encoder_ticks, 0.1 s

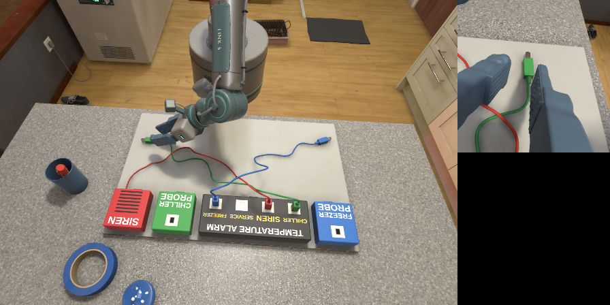R joints -11 38 101 -54 70 -39, 575 -83 986, -2 -78 -62, -99 8 -6, 27. Torso joints 173. Base. Camera 974 191 1574, -53 -10 -85, -20 98 1
1918,2477,3192,1430,2840,1606,27,173,0,0,2048

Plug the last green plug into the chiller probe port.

1915,2499,3216,1363,2852,1602,27,173,0,0,2048
